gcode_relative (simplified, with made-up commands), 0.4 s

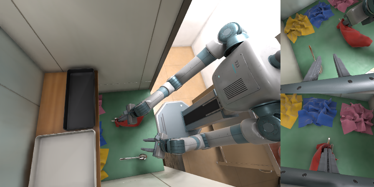R 694 27 845, 53 0 -85, 0 -100 0, 2. L 556 224 926, 50 -14 -85, -40 -91 -9, 44. Base. Camera 696 257 1850, -16 -38 -91, -98 13 12

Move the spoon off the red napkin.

T1 G91 G1 X-1.3 Y0.3 Z0.9 A0.0 B0.0 C0.0 S25.8
